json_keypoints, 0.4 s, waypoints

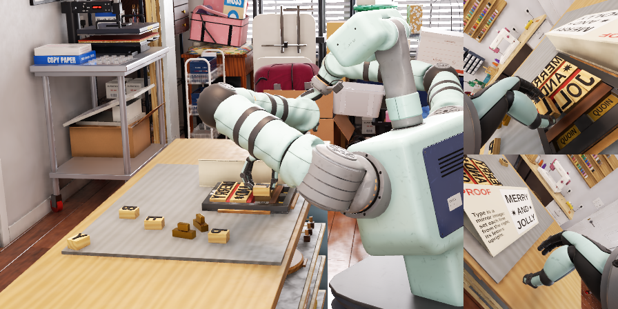R 622 -359 120, 0 0 -100, 81 59 0, 53, tips 13 6 104, 18 72 105, 3 72 106. L 499 -31 61, 0 0 -100, -87 -50 0, 36, tips 12 -14 105, 17 -62 105, 3 -62 105. Base. Camera -658 1323 617, 66 -71 -26, -74 -67 -3
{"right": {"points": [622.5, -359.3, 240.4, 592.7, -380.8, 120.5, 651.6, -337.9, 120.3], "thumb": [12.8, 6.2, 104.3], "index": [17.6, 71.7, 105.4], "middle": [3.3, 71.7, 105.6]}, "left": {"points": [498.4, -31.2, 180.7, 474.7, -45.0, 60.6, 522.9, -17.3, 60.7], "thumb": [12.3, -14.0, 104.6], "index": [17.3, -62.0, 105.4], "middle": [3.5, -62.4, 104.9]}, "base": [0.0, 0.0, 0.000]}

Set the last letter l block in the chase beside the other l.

{"right": {"points": [622.9, -358.3, 239.4, 592.9, -380.0, 119.6, 652.1, -336.9, 119.3], "thumb": [13.1, 6.5, 104.3], "index": [17.6, 71.9, 105.4], "middle": [3.4, 71.9, 105.6]}, "left": {"points": [501.3, -34.4, 166.7, 483.7, -44.4, 46.6, 519.2, -23.9, 46.7], "thumb": [13.3, -24.5, 102.7], "index": [17.9, -55.7, 103.9], "middle": [3.5, -59.2, 104.1]}, "base": [0.1, 0.2, 0.000]}
